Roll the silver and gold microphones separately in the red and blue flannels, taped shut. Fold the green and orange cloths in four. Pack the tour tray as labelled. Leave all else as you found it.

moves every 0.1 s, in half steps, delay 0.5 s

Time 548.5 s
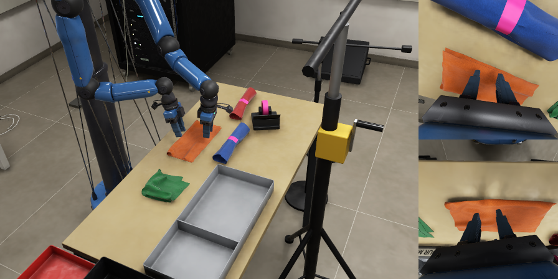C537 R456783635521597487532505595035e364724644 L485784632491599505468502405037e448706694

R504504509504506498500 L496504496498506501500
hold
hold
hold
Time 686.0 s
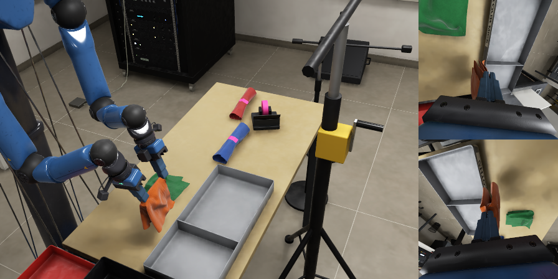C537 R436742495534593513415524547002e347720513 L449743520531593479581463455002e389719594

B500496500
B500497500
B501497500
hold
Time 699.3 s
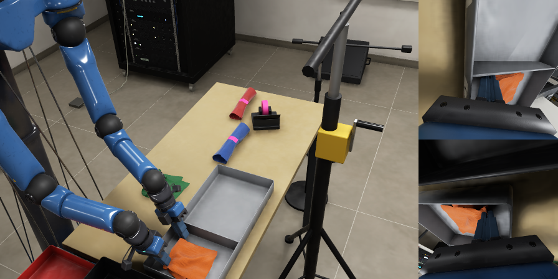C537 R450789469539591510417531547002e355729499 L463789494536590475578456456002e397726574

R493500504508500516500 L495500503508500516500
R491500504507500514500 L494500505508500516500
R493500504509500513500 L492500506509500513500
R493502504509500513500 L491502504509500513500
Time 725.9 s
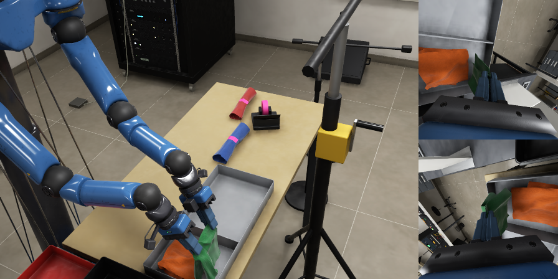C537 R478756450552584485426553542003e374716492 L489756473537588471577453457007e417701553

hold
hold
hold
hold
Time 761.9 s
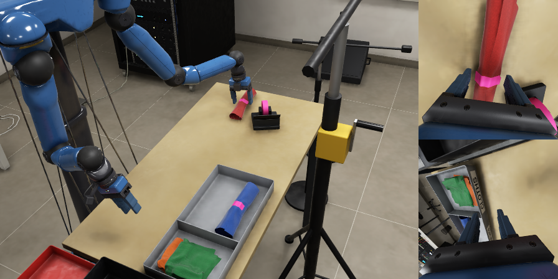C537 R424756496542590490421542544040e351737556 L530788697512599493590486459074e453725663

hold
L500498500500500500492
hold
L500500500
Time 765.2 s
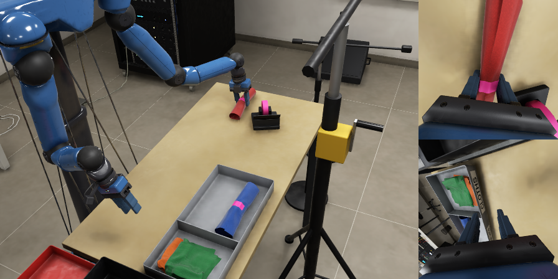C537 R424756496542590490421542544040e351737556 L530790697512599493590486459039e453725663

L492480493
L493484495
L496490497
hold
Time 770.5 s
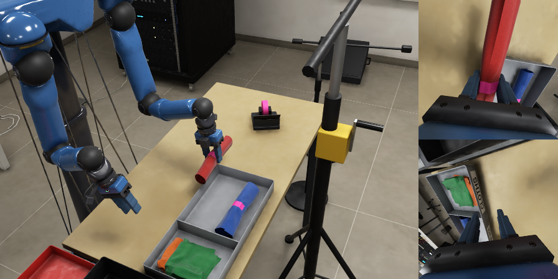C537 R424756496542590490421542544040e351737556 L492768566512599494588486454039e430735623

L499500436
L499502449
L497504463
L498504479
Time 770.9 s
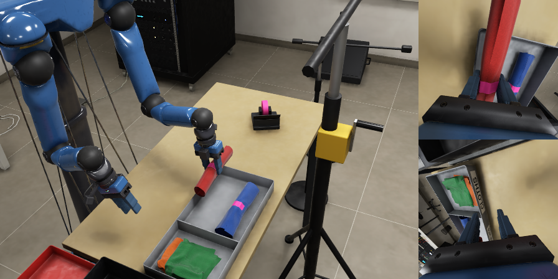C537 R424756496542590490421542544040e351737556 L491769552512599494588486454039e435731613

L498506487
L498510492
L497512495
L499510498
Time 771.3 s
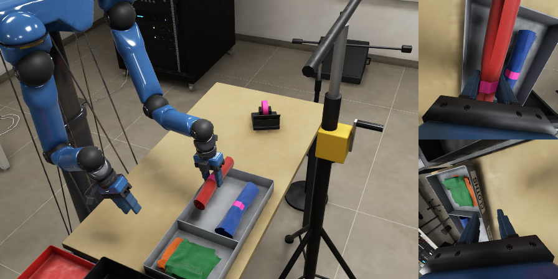C537 R424756496542590490421542544040e351737556 L491770535512599494587487453039e438726603

L499508498
hold
hold
hold
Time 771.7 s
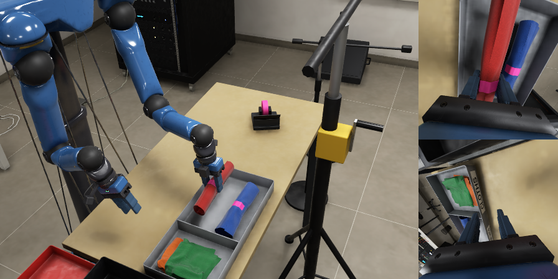C537 R424756496542590490421542544040e351737556 L490771532512599493587486453039e439725601

hold
L500510500
L500522500
L499528503
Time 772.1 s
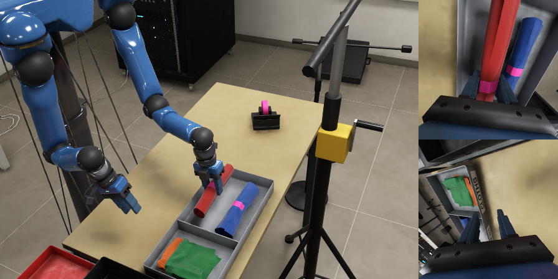C537 R424756496542590490421542544040e351737556 L490774531512599493587486453039e439725601

L499530503
L500530500
L500526500
L498520501
L498518501
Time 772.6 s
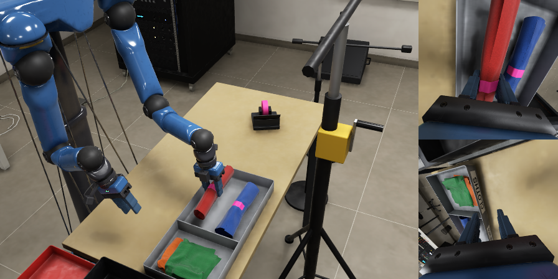C537 R424756496542590490421542544040e351737556 L490776531512599493587486453039e439725601

L500516500
L500512500
L500510500
L500510500
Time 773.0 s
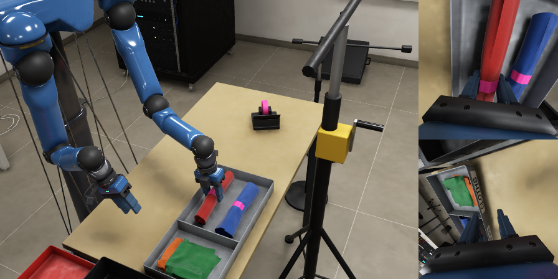C537 R424756496542590490421542544040e351737556 L490783531512599493587486453039e439725601

L500506500
L498504501
hold
hold
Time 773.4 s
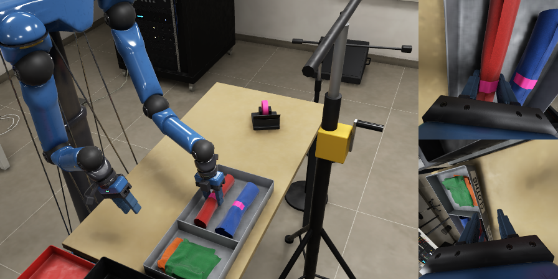C537 R424756496542590490421542544040e351737556 L490787531512599493587486453039e439725601

hold
L500500500500500500510
L500500500500500500503
L500500500500500500509
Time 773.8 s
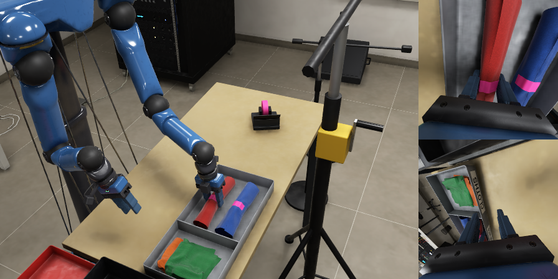C537 R424756496542590490421542544040e351737556 L490789531512599493587486453039e439725601

hold
L500500500500500500507
hold
L500500500500500500510
hold
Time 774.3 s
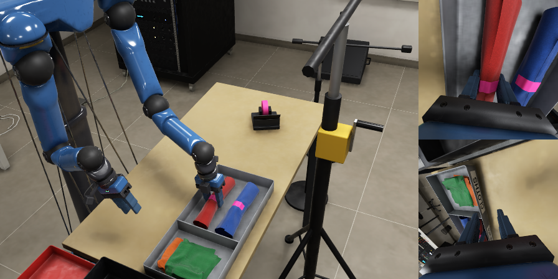C537 R424756496542590490421542544040e351737556 L490789531512599493587486453039e439725601

hold
hold
hold
hold
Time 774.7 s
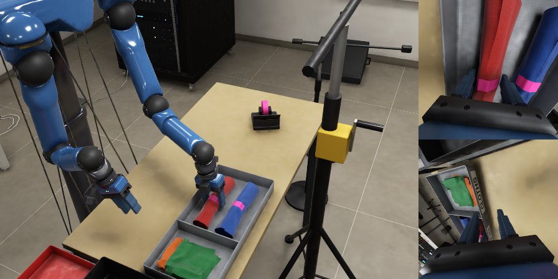C537 R424756496542590490421542544040e351737556 L490790531512599493587486453056e439725601

R500498500500500500506 L498486501
R498498501500500500512 L497474504
L497466504
R500500500500500500518 L495460503
R500500500 L495456503
R500500500500500500510 L493458504500500500504
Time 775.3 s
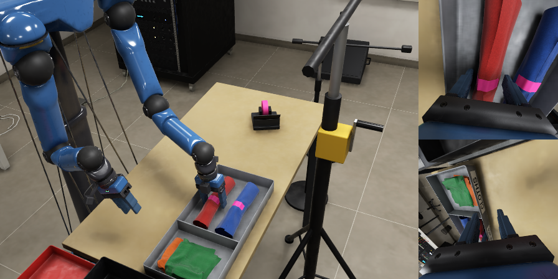C537 R424756496542590490421542544040e351737556 L490790531512599493587486453066e439725601

L494460505
R500500500500500500506 L492462506499500498507
L492462511498500496500
R500498500500500500506 L492462515497500495504
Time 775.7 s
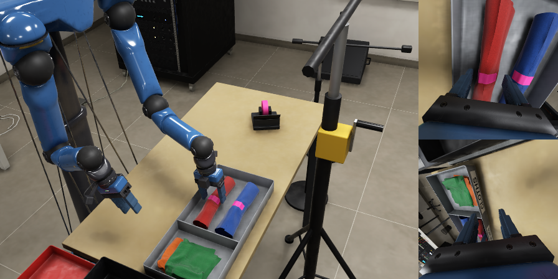C537 R424756496542590490421542544054e351737556 L489782531512599493587486453066e438726602

L491462518496500493500
R499500503500500500506 L489464519496500493503
L490466521496500493500
R500500500500500500506 L490468525496502493507
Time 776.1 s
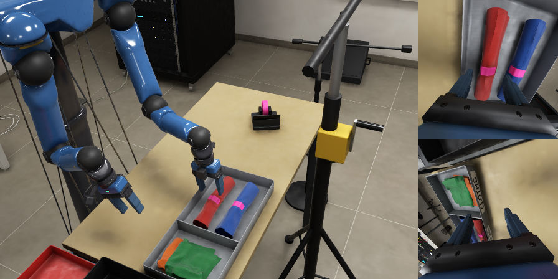C537 R424756496542590490421542544069e351737556 L488774532512599493587486453067e437727603

L492466533496502491500
R500498500500500500506 L491466540495500489507
L492472542495500489500
L495478538496500491500
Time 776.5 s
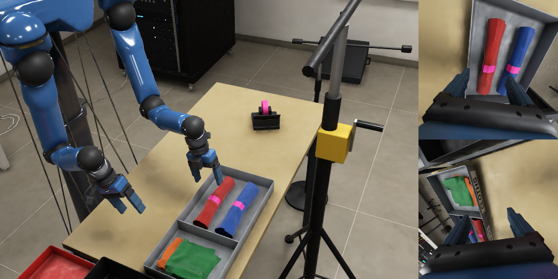C537 R424756496542590490421542544081e351737556 L486766536517598490586480454080e434729607

L498488523
L499496507
hold
hold
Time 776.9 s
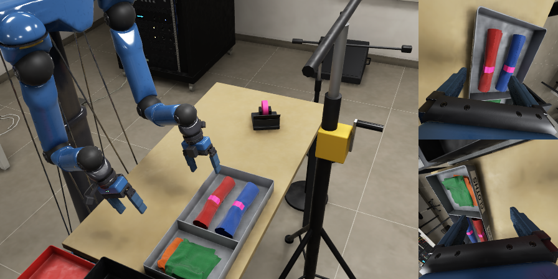C537 R424756496542590491421542544094e351737556 L484757543524596486584472454094e429733614

hold
hold
R498500501
hold
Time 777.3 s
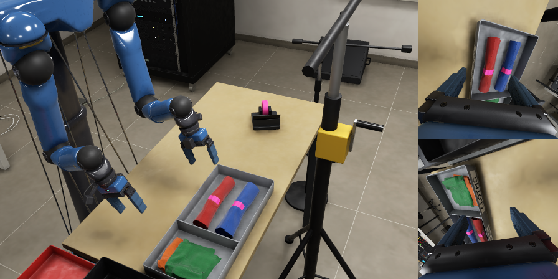C537 R424756496542590490421542544094e351737556 L483754549528594484583467455094e427734618

hold
hold
L500500518499502498500
L499498538498502496500
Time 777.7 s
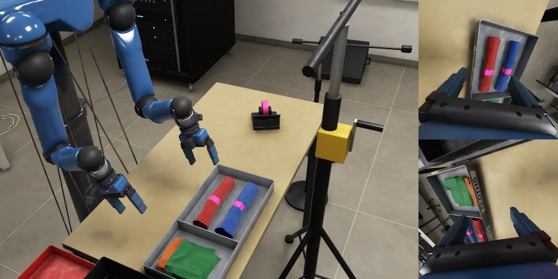C537 R424756496542590490421542544094e351737556 L483754549528595484583468455094e427734618

R498498501 L497498555497500495500
L495498565496500493500
L497498573496500493500
L497498578496500493500
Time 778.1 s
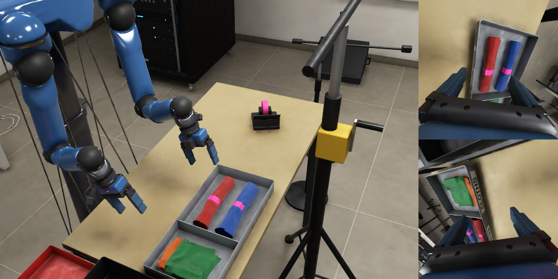C537 R424756496542590490421542544094e351737556 L483754549528595484583467455094e427734618

L497498580496500493500
L497498578498500492500
L496498572498500492500
L498500564496500493500
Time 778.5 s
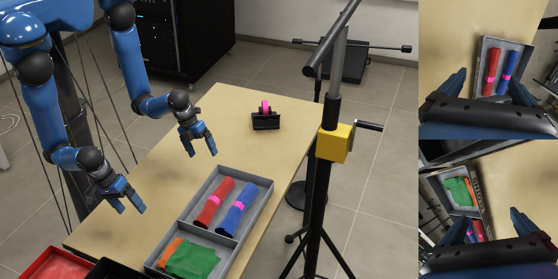C537 R424756496542590490421542544094e351737556 L483754562532593481581463455094e422737628

L499500552497500495500
L498500537
L498500519499500498500
hold
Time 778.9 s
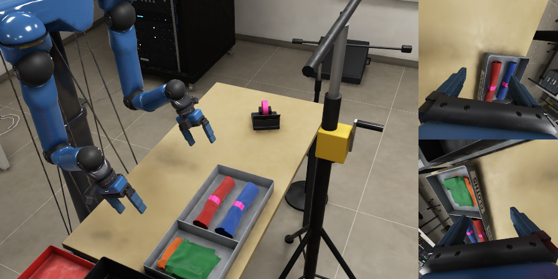C537 R424756496542590490421542544094e351737556 L482754579538590479579457456094e412738641

hold
hold
hold
hold
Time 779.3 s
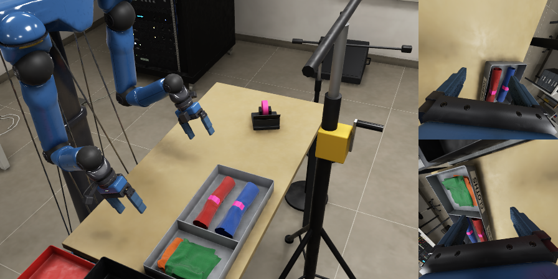C537 R424756496542590490421542544094e351737556 L481754590540589477577453456094e403737648

hold
hold
hold
hold
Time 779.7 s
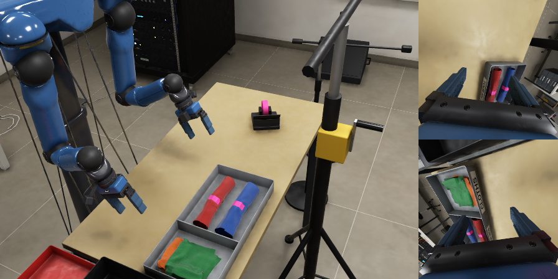C537 R424756496542590490421542544094e351737556 L481754590541588477577453457094e402737649

hold
hold
hold
hold
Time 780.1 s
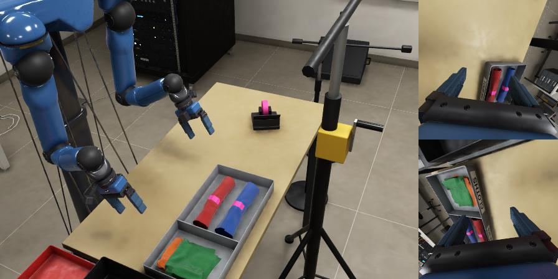C537 R424756496542590490421542544094e351737556 L481754590541588477577453457094e402737649

done
